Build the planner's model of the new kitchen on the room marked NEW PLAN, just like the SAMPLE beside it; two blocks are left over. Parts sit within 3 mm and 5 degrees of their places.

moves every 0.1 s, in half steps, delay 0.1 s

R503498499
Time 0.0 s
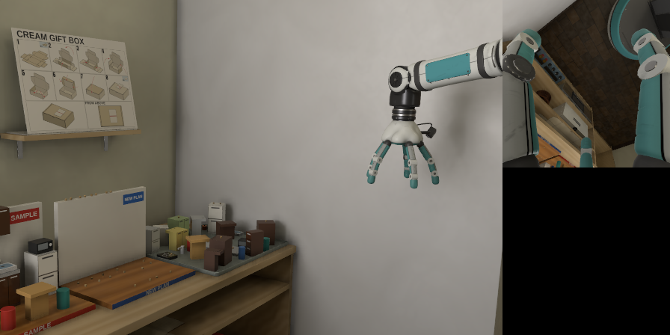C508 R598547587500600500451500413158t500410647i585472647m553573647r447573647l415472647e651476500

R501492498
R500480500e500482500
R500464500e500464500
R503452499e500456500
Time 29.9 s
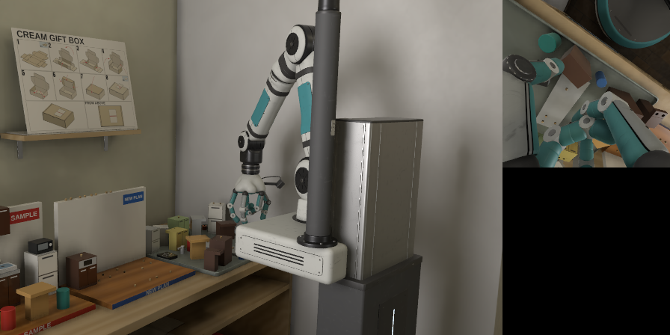C508 R501597666500600499419499441070t500444647i487504621m522530646r479530647l520507593e536463601

R505524503
R501516498
hold
hold
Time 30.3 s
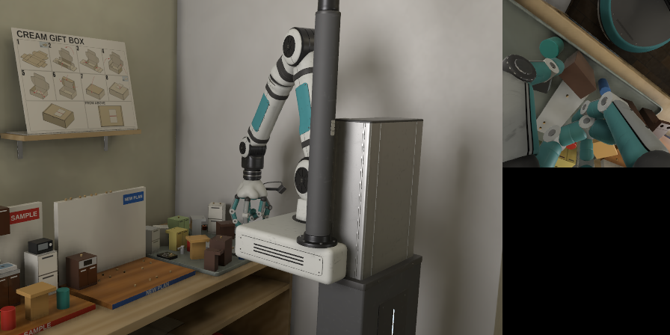C508 R502602667500600500421500439070t500444647i487504621m522530646r479530647l520507593e534464605

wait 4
R501500498
hold
hold
hold
Rt500494500m496494501r505493500
hold
Rm496494501r505493500
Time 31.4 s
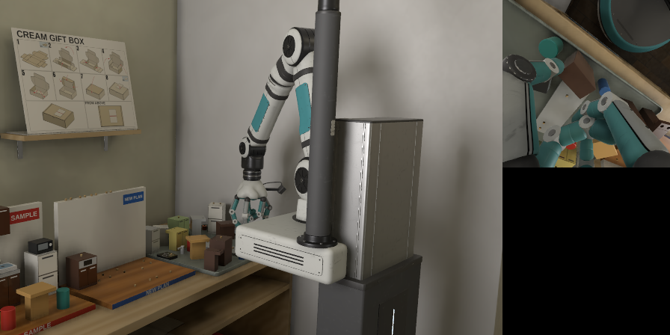C508 R502602666500600500420500439068t500442647i487504621m520528647r481527647l520507593e534464605

Rm495493499r504494499
hold
hold
hold
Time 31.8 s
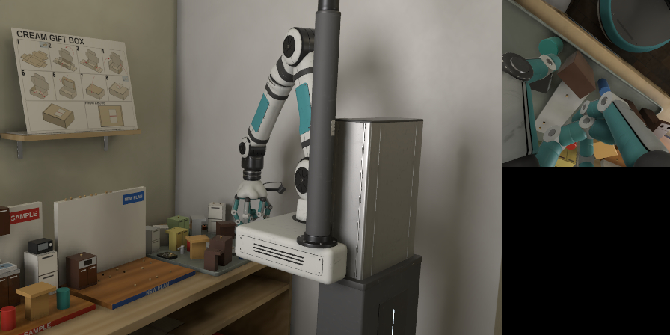C508 R502602666500600500420500439060t500439647i487504621m516521647r485521647l520507593e534464605

hold
hold
R502512501500498500500
R502524501
R502530501499498502500
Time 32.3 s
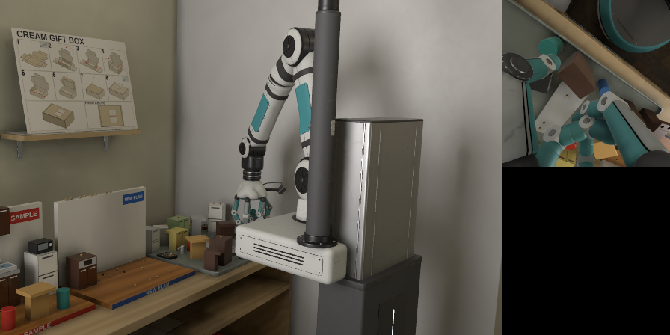C508 R502603666500600500421500439058t500439647i487504621m515520646r486520646l520507593e534465606

R500526500
R501522498
R501516498
hold
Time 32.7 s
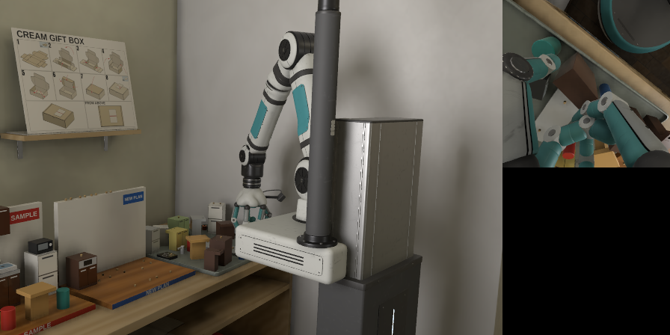C508 R502609667500600499421499438058t500439647i487504621m515520646r486520646l520507593e531466610

hold
hold
Rt500512500m496494500r504494500
hold
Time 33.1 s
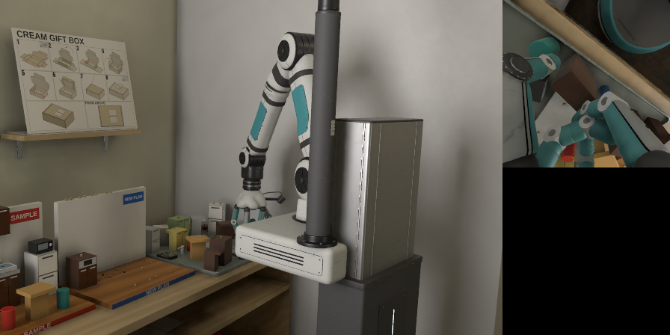C508 R502610667500600499421499438058t500439647i487504621m515520646r486520646l520507593e531467611

Rm496494500r504494500
Rt500505500m496494500r504494500
Rt500507499m496494500r504494500
Rt500510498m495494499
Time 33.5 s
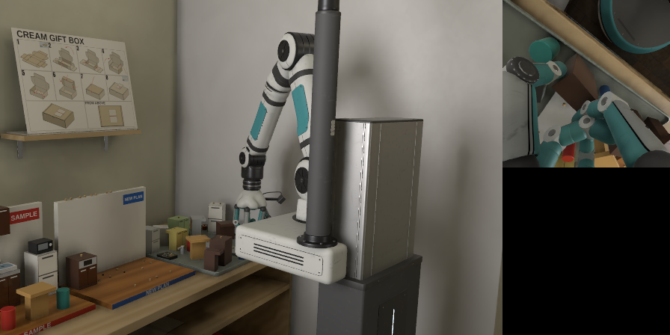C508 R502610667500600499421499438041t500449647i487504621m510514648r490514648l520507593e531467611

Rt500512497m495494499r504494499
R502500501t500514496m495493498r504493498
Rt500515496m495490496r504491497
Rt500516496m494486493r505487494
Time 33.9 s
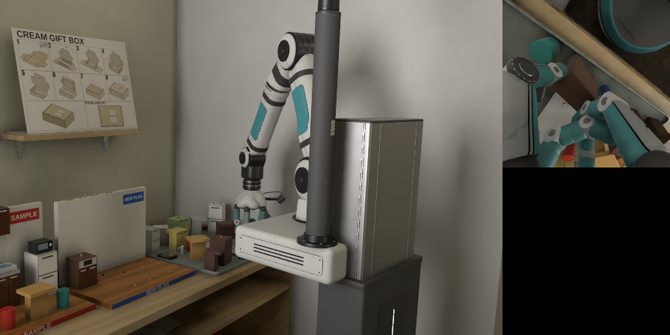C508 R502610667500600499421499438039t500451646i487504621m508514650r492514649l520507593e531467611

hold
hold
R503484499
R501466498
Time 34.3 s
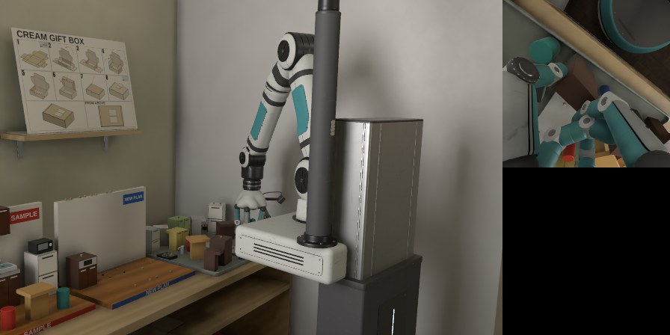C508 R502609667500600499421499438037t500451646i487504621m508513649r492513649l520507593e531467611

R492456495502494501500
R480450487502490501500
R467444482502484501500
R455440477502476501500
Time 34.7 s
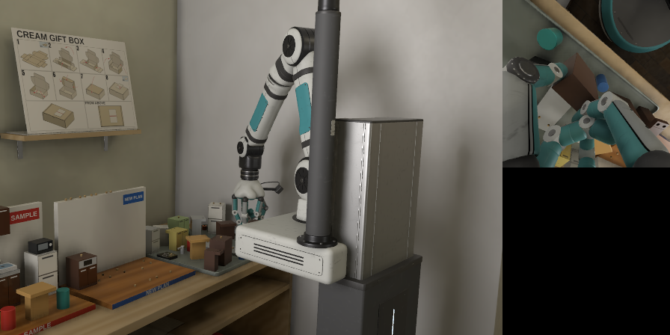C508 R499600665499600500425500434037t500451646i487504621m508513649r492513649l520507593e534464604

R438436466501468503500
R424436455501462503500
R411448442502454504500
R401464432504446505500
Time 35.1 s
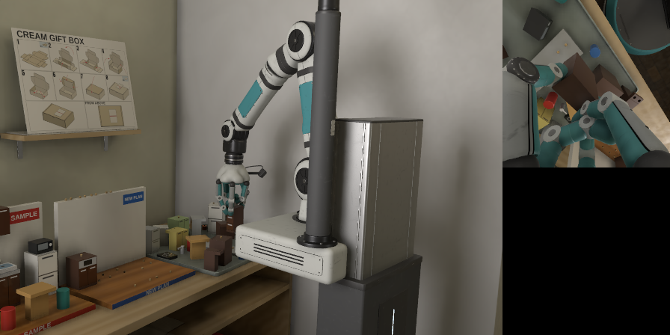C508 R481586655497600502448500415037t500451646i487504621m508513649r492513649l520507593e536462593

R395482426505440503500
R396496421505438503500
R399508416505438503500
R400514414507436504500
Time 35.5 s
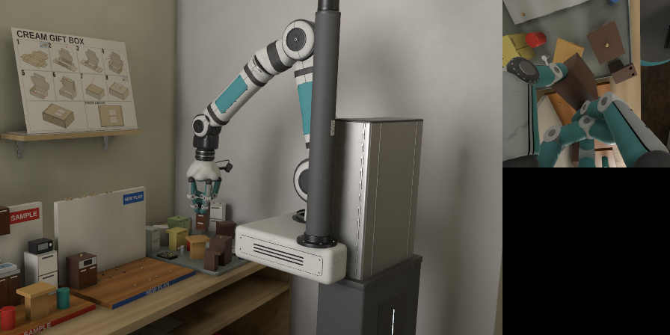C508 R461584641495600504485503401037t500451646i487504621m508513649r492513649l520507593e533462591

R403518414507434504500
R404522412507436504500
R407524411508438503500
R407524411508440503500
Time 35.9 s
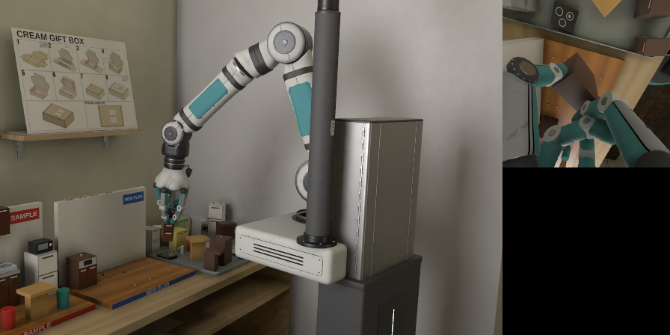C508 R439588622491599507533509406037t500451646i487504621m508513649r492513649l520507593e523464590

R408524413508442503500
R412526417508448503500
R422524428506458501500
R432524439506466501500
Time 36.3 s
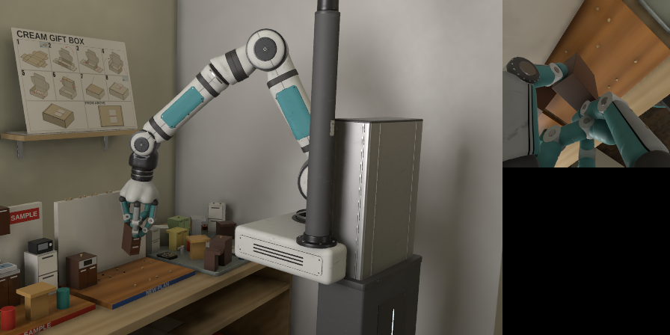C508 R419593603488599509567515427037t500451646i487504621m508513649r492513649l520507593e509469587

R445522452503474502500
R454522460503480502500
R464522471502484501500
R473522476502488501500
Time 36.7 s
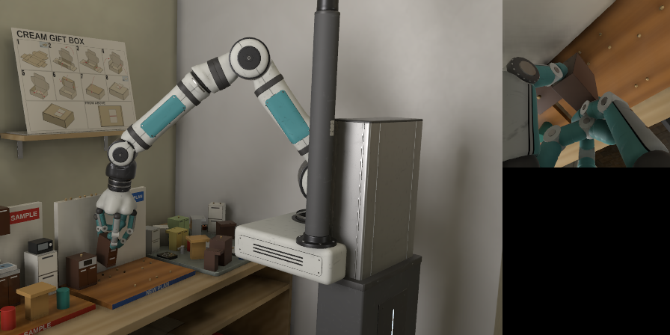C508 R407599593486599510579517442037t500451646i487504621m508513649r492513649l520507593e498474584

R483522485502494501500
R493522493501496503500
R501514498499498502500
hold
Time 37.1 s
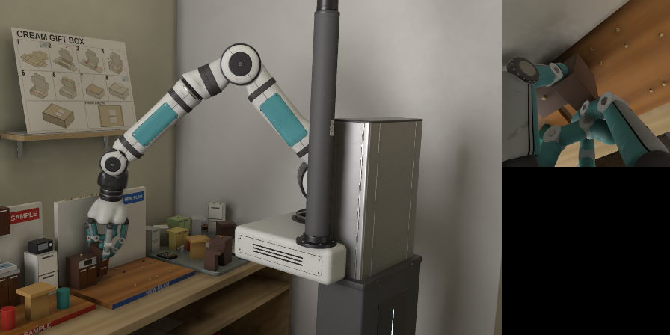C508 R403604591485598510582518446037t500451646i487504621m508513649r492513649l520507593e493478583

hold
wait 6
R503500499501500503500
R504504498502498504500
R504504498
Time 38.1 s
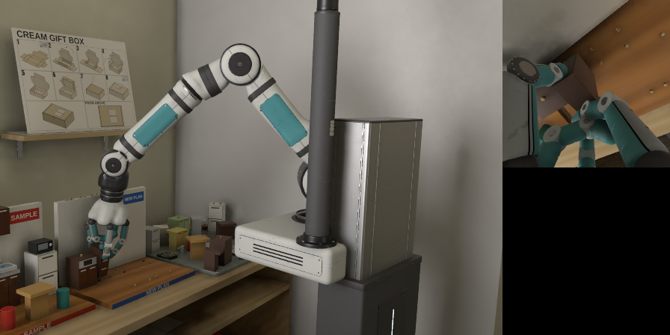C508 R403604591485598510582518446037t500451646i487504621m508513649r492513649l520507593e493478583

R502504497501500503500
R503506499
R503506499
R503506499
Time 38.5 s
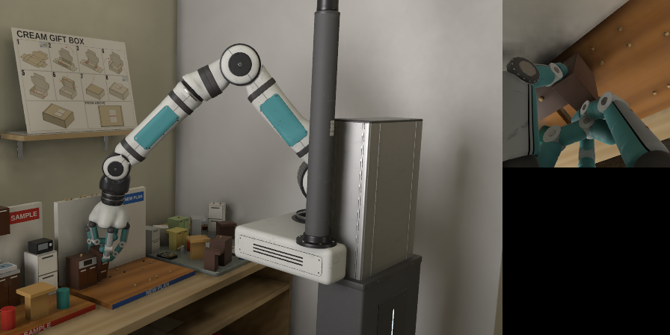C508 R404606590483598511582520446037t500451646i487504621m508513649r492513649l520507593e493478582

R503506499
hold
hold
hold
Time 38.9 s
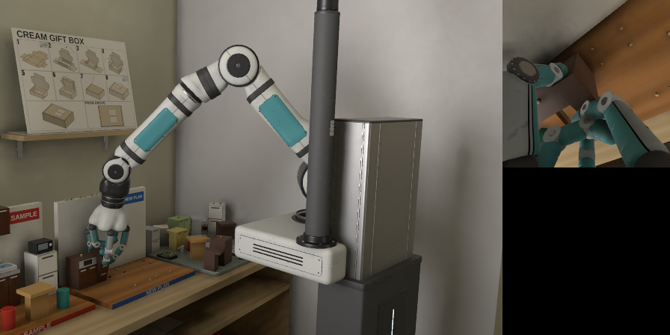C508 R404608590483598510582520447037t500451646i487504621m508513649r492513649l520507593e492479582

Rt500489500m504506500r496506500
Rt500484499
Rt500480499
Rt500490500m504506501r496505501
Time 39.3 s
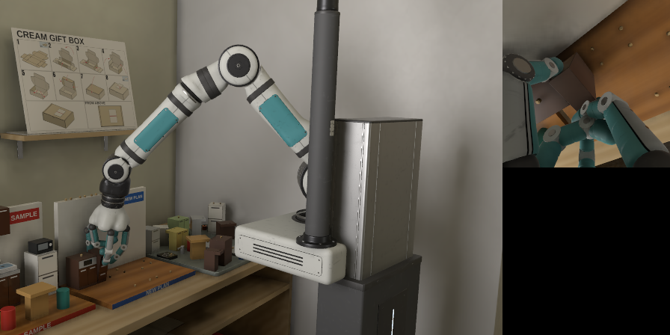C508 R404607590483598510582520447051t500440646i487504621m510517649r490517649l520507593e492479582

Rt500504501m502502501r499502501
Rt500514500m501500500r500500501
Rt500520499m499498500r501499500
R504502500t500527497
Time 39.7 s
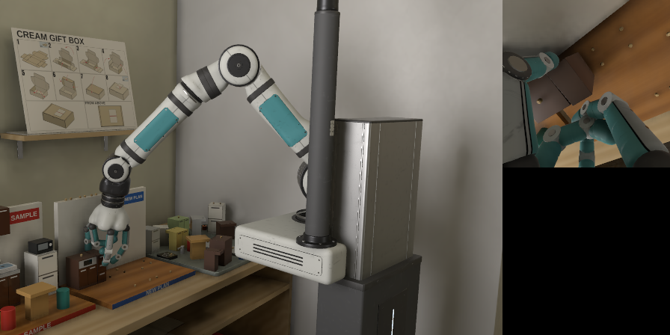C508 R403607590483598511582520447053t500442646i487504621m513519650r488519650l520507593e492479582

Rt500524496m499499500
Rt500514498
Rt500501500m500497499r500497499
Rt500489502m499494498r500493498
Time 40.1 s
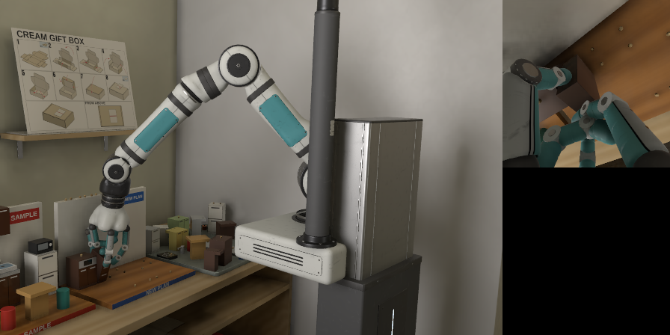C508 R404607590483598511582520447045t500458645i487504621m512522651r488522650l520507593e492479582

R503496499t500478501m499491497r500490497
R503482499t500472500m499490497r500490497
R504466500t500484499m500498499r500498499
R511456509497508501500t500502500m500503501r500504501
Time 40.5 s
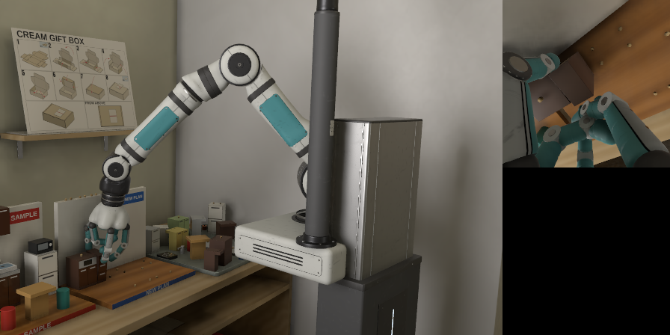C508 R404605590483598511582520446052t500433646i487504621m511513648r488512648l520507593e492479582

R513460513497512501500t500511501m502506501r499507501
Rt500510501m502505500r498506500
Rm503505499r498504499
Rt500502500m502503499
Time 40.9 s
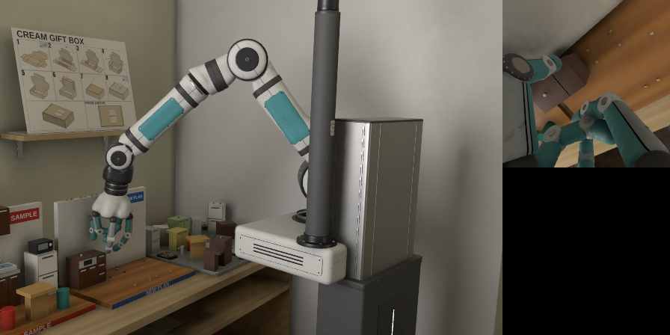C508 R405600592483598510579520442053t500441647i487504621m513518648r487518648l520507593e497475583

Rt500501500r499501499
R508488505499506502500m501500499
R525462520496522502500
R539436536492538502500
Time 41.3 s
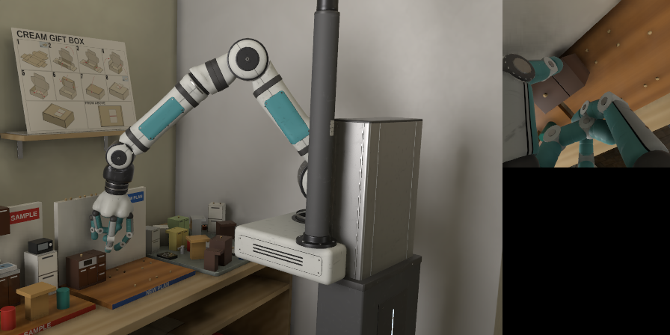C508 R406598592483598510577520439055t500442647i487504621m514520647r486519647l520507593e497475583

R546424547491552504500
R543422555490562505500
R536426563488568504500
R527432571486570503500
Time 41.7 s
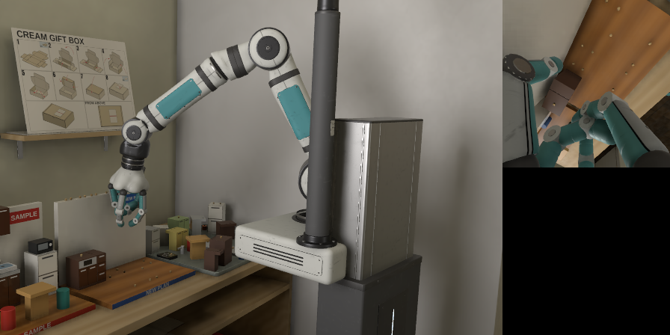C508 R415582603484598509545516412055t500442647i487504621m514519647r486519647l520507593e510468586

R516440573488570504500
R507446575489570503500
R500452575489572503500
R496458578491572504500
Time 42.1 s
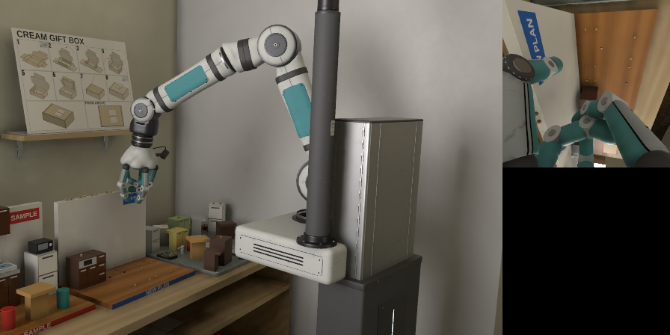C508 R418570619486599508493507401055t500442647i487504621m515519647r486519647l520507593e517466589

R494464581491572504500
R493472580490570505500
R492480582490570505500
R492486585491572504500
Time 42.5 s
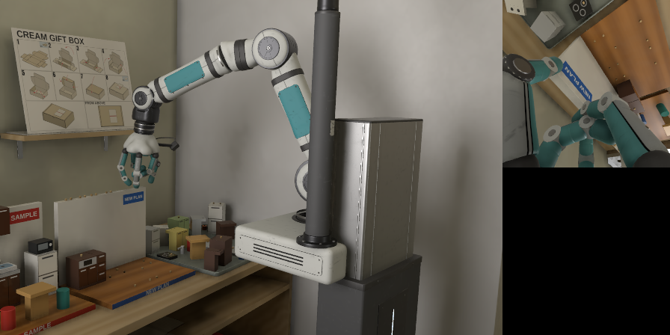C508 R416563637487599507442498418055t500442647i487504621m515519647r486519647l520507593e514467594

R491498586489572503500
R491512586491572504500
R492530582492572502500
R494546574492570502500
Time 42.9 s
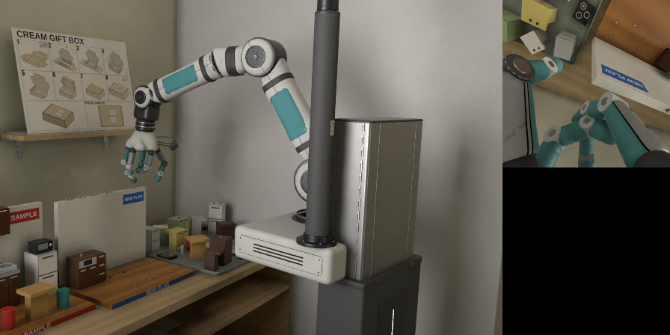C508 R414564656489599506408492461055t500442647i487504621m515519647r486519647l520507593e507472603

R499568563492570505500
R503580552492568505500
R507584535493562503500
R507580523494552501500
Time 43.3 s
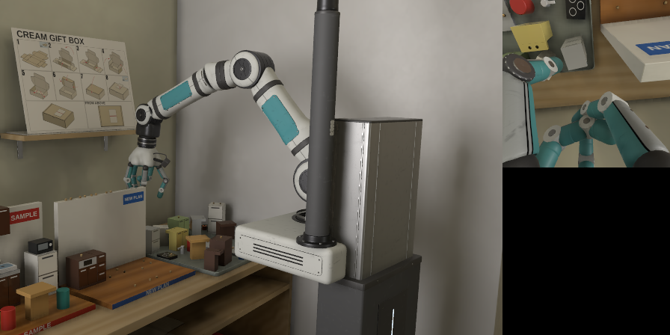C508 R413580668490599505401489512055t500442647i487504621m515519647r486519647l520507593e500480612

R508570514497540501500
R507560511497530501500
R506548509499524502500
R505540508499518502500
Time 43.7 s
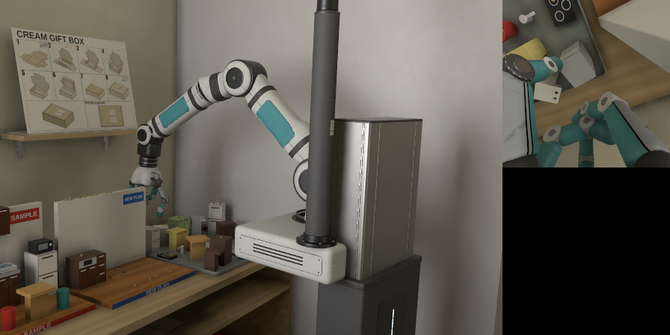C508 R414596672491599505410490542055t500442647i487504621m515519647r486519647l520507593e495486617

R504532505
R502524501499502502500
R503512499
hold
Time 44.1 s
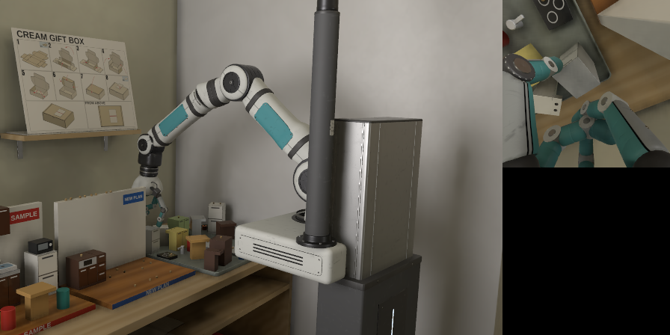C508 R414602672491599505412490546055t500442647i487504621m515519647r486519647l520507593e493488618

hold
R501510498
R501524498500498500500
R501530498
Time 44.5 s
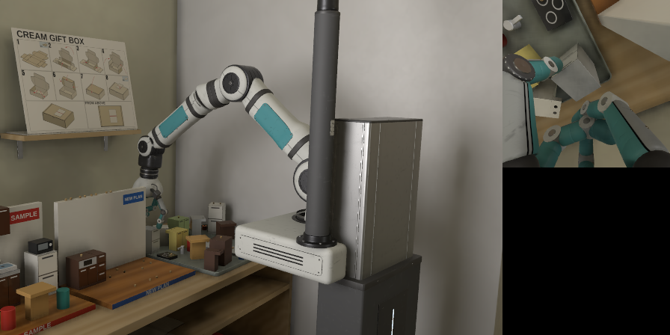C508 R414605672491599505411490545055t500442647i487504621m515519647r486519647l520507593e492490619

R502526501
R503520499
R503514499
R503506499
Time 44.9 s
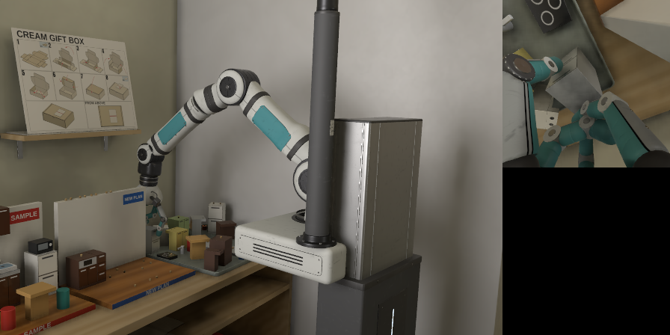C508 R414610672491599505411490545055t500442647i487504621m515519647r486519647l520507593e491492620

hold
hold
Rt500509500m496494500r504494500
hold
Rt500507500m495494500r504494500
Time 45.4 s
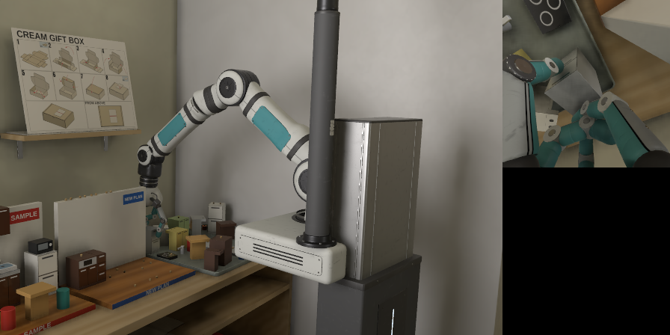C508 R414610672491599505411490545049t500446647i487504621m513517647r487517647l520507593e490492620

Rt500506500m495495500r504494500
Rt500508499m495495500r505494500
Rt500511497m496494499
Rt500513496m496494499r505493498
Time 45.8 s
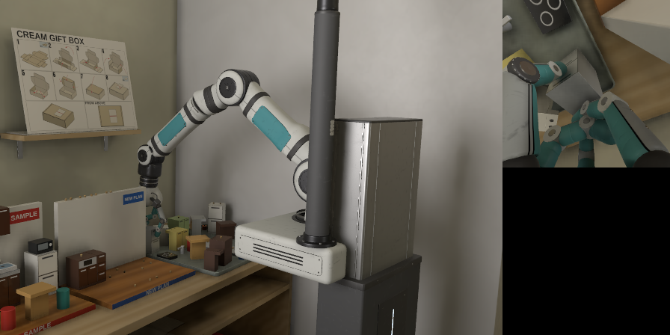C508 R414610672491599505411490545040t500450647i487504621m509514649r491514649l520507593e491492620

Rt500515495m496491497r506490495
Rt500515495m496488495r507488493
Rt500515496m495485493
hold
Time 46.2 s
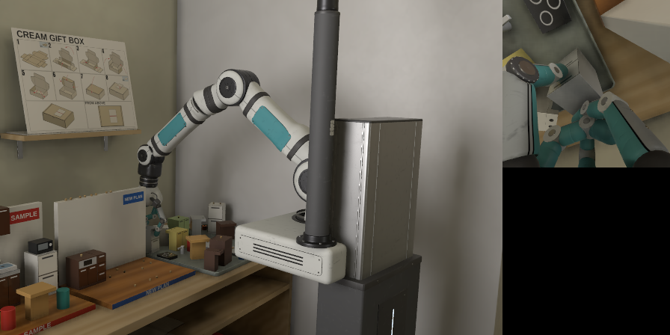C508 R414610672491599505411490545038t500451646i487504621m508514650r492514649l520507593e491492620

hold
hold
R503482499
R506466499
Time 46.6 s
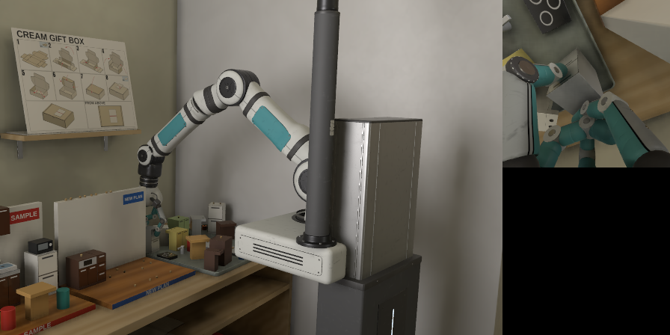C508 R414609672491599505411490545038t500451646i487504621m508513649r493514649l520507593e491491620

R517456496
R532454490502500501500
R547452485
R563450478501502503500
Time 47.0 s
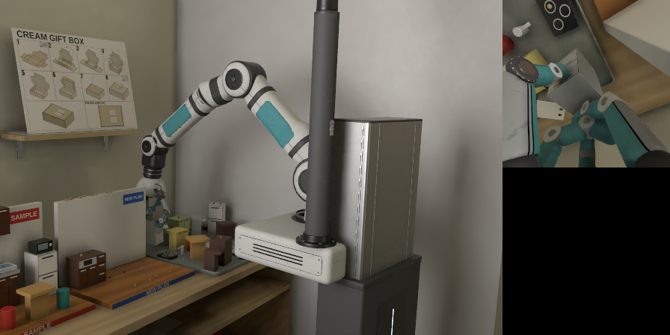C508 R420600670490599506411488545038t500451646i487504621m508513649r493514649l520507593e497484616

R576446469502504504500
R579444457504504505500
R564456439502504504500
R540474421502504504500
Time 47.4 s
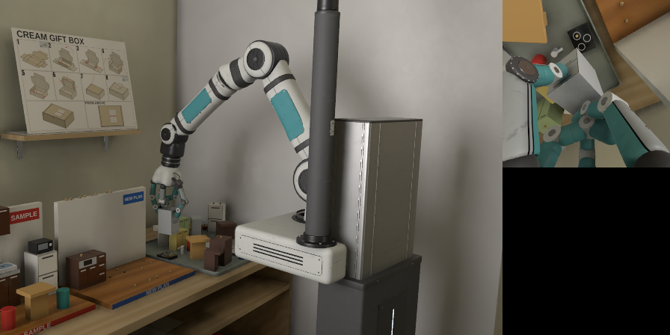C508 R435589660486599508413484547038t500451646i487504621m508513649r493514649l520507593e513471606

R501494407502504504500
R471506395503504507500
R448510390503506507500
R435510389503506507500
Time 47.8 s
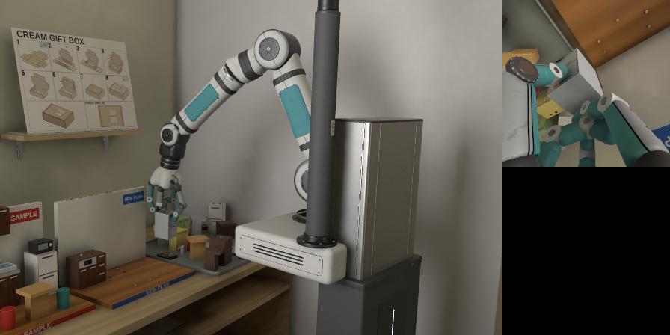C508 R430590638482598512416479549038t500451646i487504621m509513649r493514649l520507593e515467596

R427512394502504508500
R427512401502504508500
R434512412502504508500
R443514425503504507500
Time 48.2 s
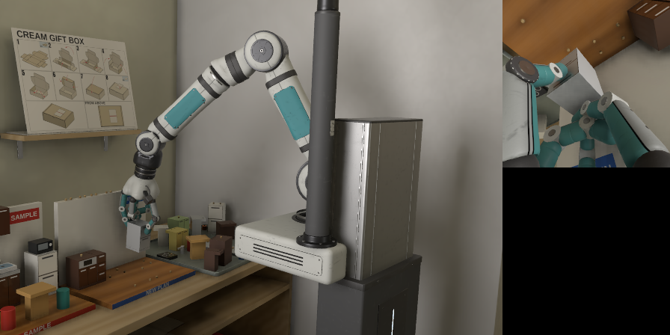C508 R415593619479597515418474551038t500451646i487504621m509513649r493514649l520507593e509469591

R451516442501502506500
R457516455
R466518467501502503500
R474520474
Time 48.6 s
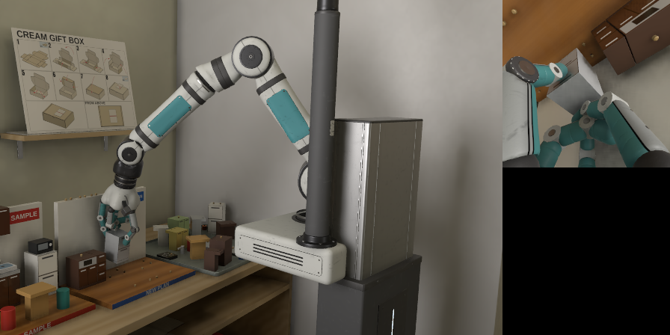C508 R404597607476596517420471552038t500451646i487504621m509513649r493514649l520507593e500473587

R483524485
R494524494499500502500
R501512498
R503500499
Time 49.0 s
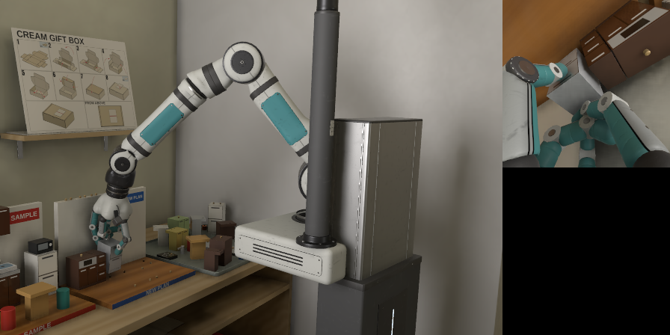C508 R401602604476595517421470553038t500451646i487504621m509513649r493514649l520507593e495477586

hold
hold
R504502498500500504500
R503506495500500507500
R503508495500502507500
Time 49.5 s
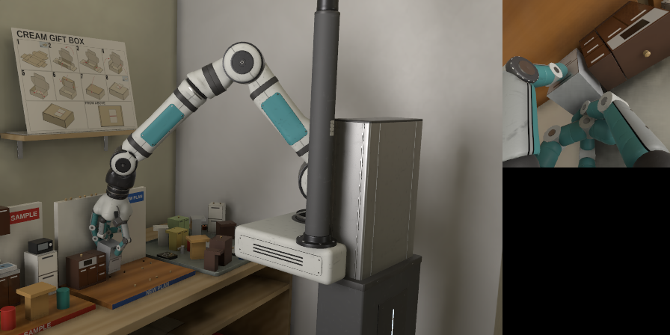C508 R401603604474595517421469553038t500451646i487504621m509513649r493514649l520507593e495477586

R504508498
R503506499
R503506499
R503506499
